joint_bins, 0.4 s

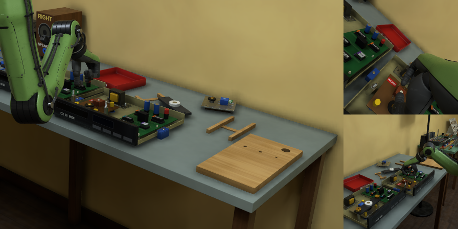R joints -3 11 128 -88 14, 439 -221 90, 2 -5 -100, 98 -19 3, 8, tips 18 30 106, 18 63 108, 6 44 74, -10 40 66. Torso joints 749. Base. Camera -1130 -915 682, 90 23 -37, 28 -96 8

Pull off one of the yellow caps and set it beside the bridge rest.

114 120 124 149 113 22 128 128 128 128 128 128 128 128 128 128 128 128 128 128 128 128
